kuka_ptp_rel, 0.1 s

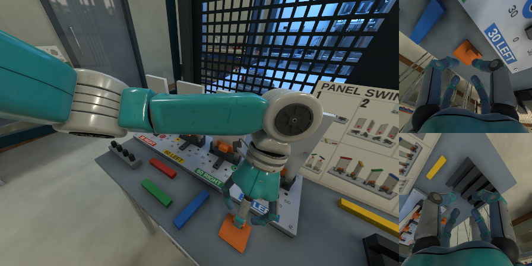R joints 42 75 -48 127 80 -88 -109, 345 -328 217, 0 0 -100, -98 21 0, 36, tips 0 -24 123, 25 0 123, 0 25 123, -25 0 123. L joints 47 9 -63 86 59 -101 -113, 308 8 76, -26 4 -97, 95 -16 -26, 36, tips 0 25 123, 24 0 123, 0 -25 123, -25 0 123. Torso joints 569. Base. Head 25 37. Camera 155 37 374, 73 34 -60, 42 -91 0

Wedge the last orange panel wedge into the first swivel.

R: GRIP(36.6)
L: PTP_REL {A1 -0.08, A2 -0.25, A3 -0.28, A4 -0.80, A5 -0.13, A6 0.31, A7 -0.31}
L: GRIP(36.4)
